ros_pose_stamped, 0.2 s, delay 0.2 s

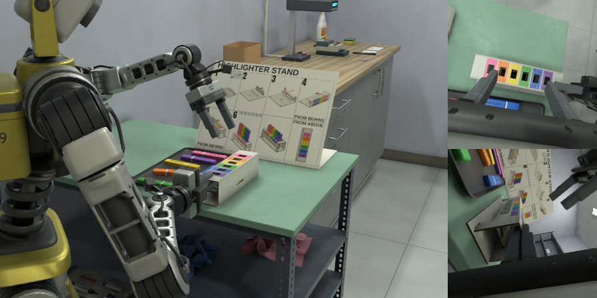R 409 111 916, 79 61 2, -3 1 100, 2. L 485 188 1015, 31 -40 -86, -79 -61 0, 80. Base. Camera -81 -1064 1434, 39 86 -33, 91 -41 1
right_pose: {position: {x: 0.4086, y: 0.1106, z: 0.9163}, orientation: {x: 0.300, y: 0.634, z: 0.634, w: 0.325}}
right_gripper: {position: 0.0020}
left_pose: {position: {x: 0.4846, y: 0.1879, z: 1.0148}, orientation: {x: 0.866, y: -0.426, z: 0.235, w: 0.116}}
left_gripper: {position: 0.0799}
base: {forward: 0.0000, left: 0.0000, turn_left: 0.000}

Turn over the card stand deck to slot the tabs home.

right_pose: {position: {x: 0.4459, y: 0.0675, z: 0.9190}, orientation: {x: 0.368, y: 0.603, z: 0.604, w: 0.369}}
right_gripper: {position: 0.0000}
left_pose: {position: {x: 0.4916, y: 0.2753, z: 0.9792}, orientation: {x: 0.861, y: -0.397, z: 0.269, w: 0.167}}
left_gripper: {position: 0.0311}
base: {forward: 0.0000, left: 0.0001, turn_left: 0.000}
